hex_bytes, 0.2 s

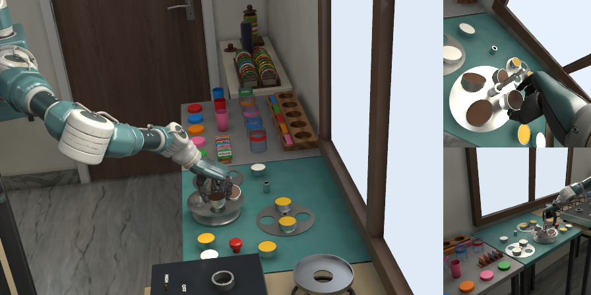R -87 853 1373, 0 100 -3, 99 0 12, 28, tips 15 17 124, 15 75 125, 6 45 63, -10 42 56, -22 41 51. Base. Camera 1745, -4 46 89, 100 9 0

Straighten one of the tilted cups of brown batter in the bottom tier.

8147FA82D800800800DDE800800800800800800800800800800800800800800800800800800
